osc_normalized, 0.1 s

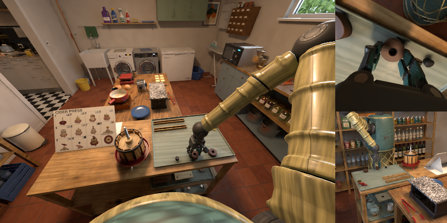R 507 -243 43, 0 1 -100, -13 99 1, 53. Base. Head -8 40. Camera 135 -13 738, 76 -11 -64, -14 -99 0

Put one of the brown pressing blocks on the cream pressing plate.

[0.004, 0.019, 0.095, 0.000, 0.000, 0.000, 0.23, 0.000, 0.000, 0.000, 0.000, 0.000]
